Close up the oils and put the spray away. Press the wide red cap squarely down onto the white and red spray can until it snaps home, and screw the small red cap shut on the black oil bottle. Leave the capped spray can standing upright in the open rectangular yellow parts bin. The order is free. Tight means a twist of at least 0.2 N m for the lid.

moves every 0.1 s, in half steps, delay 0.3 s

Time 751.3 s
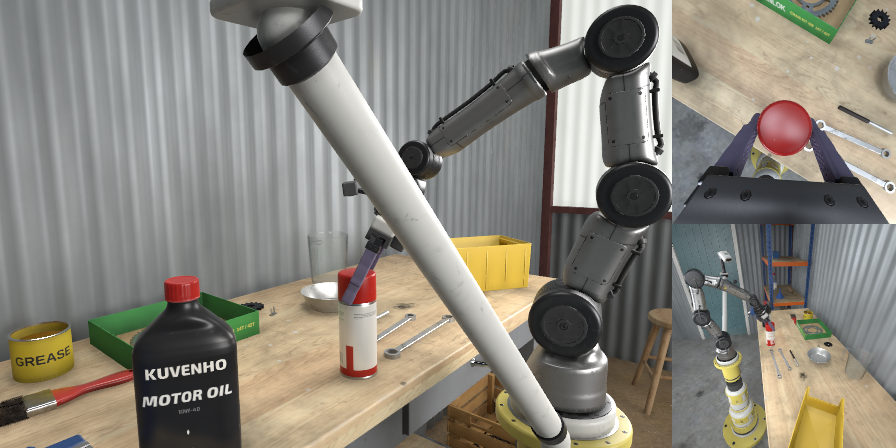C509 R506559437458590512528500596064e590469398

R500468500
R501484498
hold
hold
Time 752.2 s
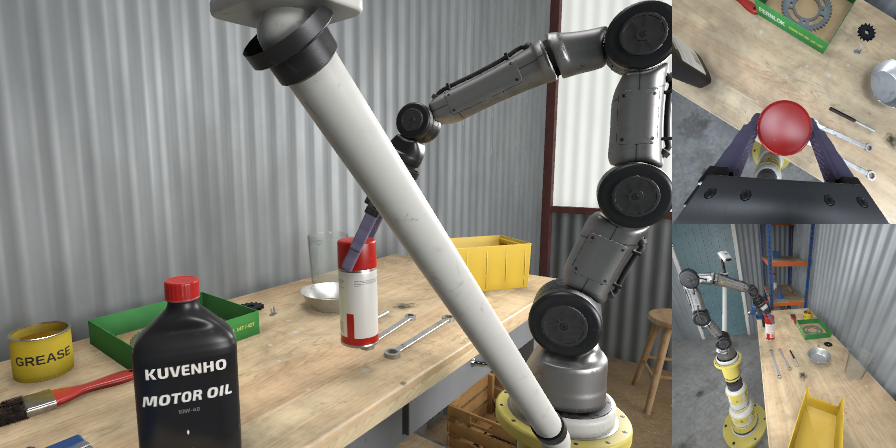C509 R506546437458590512528500596064e593469396

R540444568500516500500
R549454580500518500500
R555464587502520501500
R558472592502524501500
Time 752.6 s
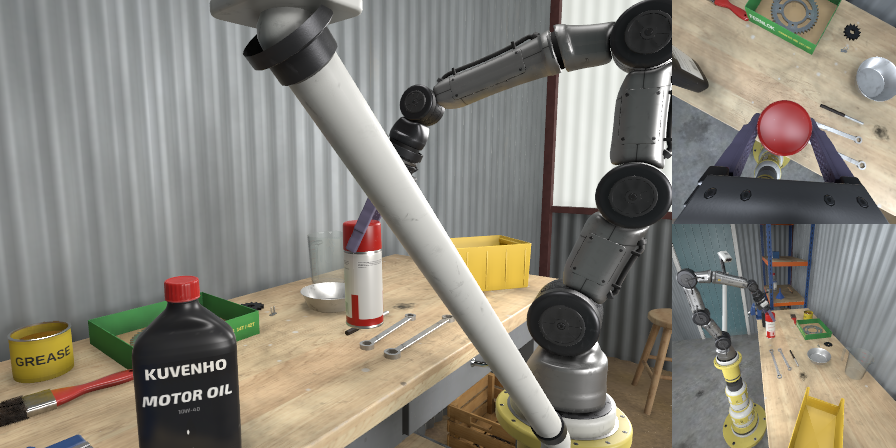C509 R509538443459590515534500594064e594469393

R558478592500526500500
R557480594501524498500
R557482594503524499500
R559486595503526499500
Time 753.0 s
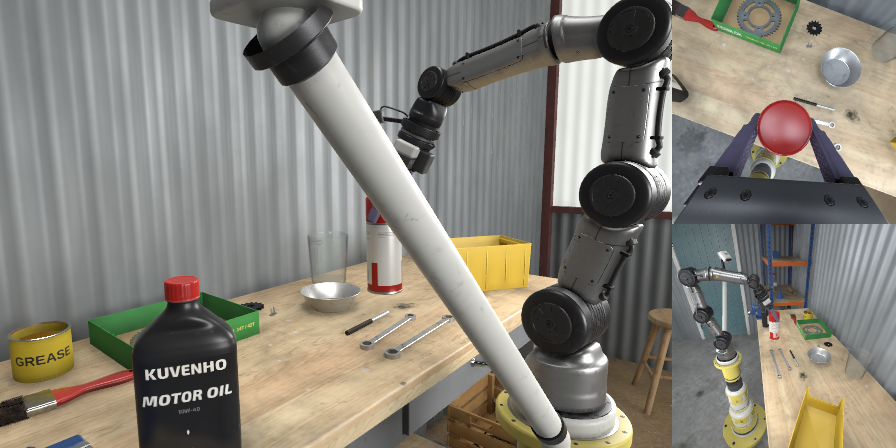C509 R522529464462590522550501587064e587468391

R559488595500528500500
R559490595500528500500
R559492595500528500500
R559494595501528498500
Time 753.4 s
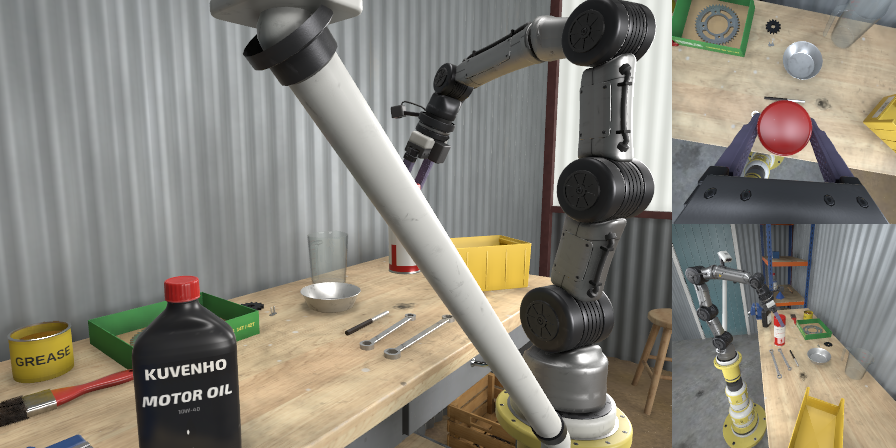C509 R535526484467590528565500576064e580467399

R559494595501528498500
R559494595502528501500
R559496593502526501500
R559496593503526499500
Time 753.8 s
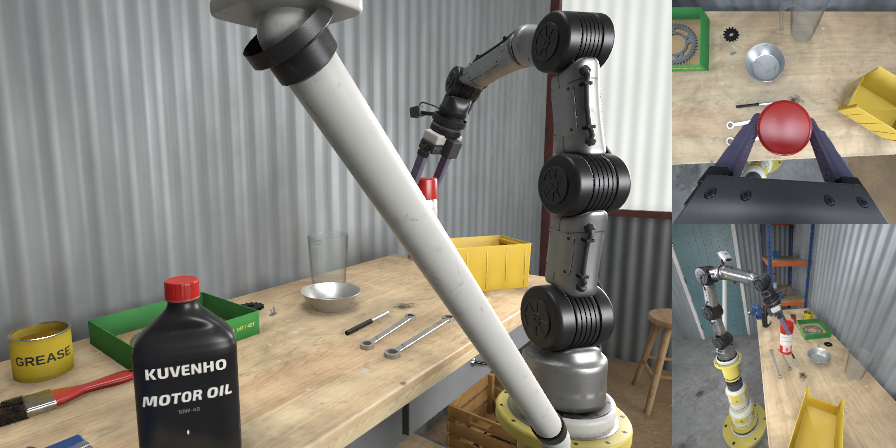C509 R548524504474590534579500561064e577467413

R559496593501526498500
R558498592500526500500
R558500592500524500500
R559498593502522501500
